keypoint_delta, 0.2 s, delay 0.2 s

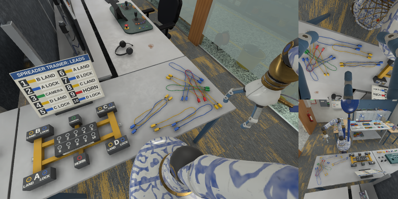R 349 436 262, 0 100 0, -97 0 -23, 113, tips 0 -66 147, 55 32 147, -55 32 147. Base. Camera 1583, 0 81 58, 100 0 0

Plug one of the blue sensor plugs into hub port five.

R498499501471499493531499509t500512500i484490500m516490500
